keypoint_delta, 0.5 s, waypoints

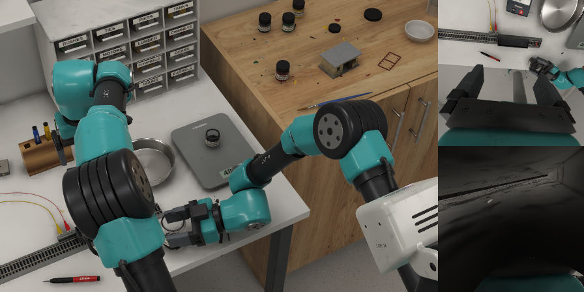R -88 1386 975, -97 21 -13, 13 -1 -99, 59. L -259 1144 1005, 0 100 0, 92 0 38, 94. Camera 1437, 1 75 66, 100 -1 0

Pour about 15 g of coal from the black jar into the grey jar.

R500500500496502535505501466 L500500500
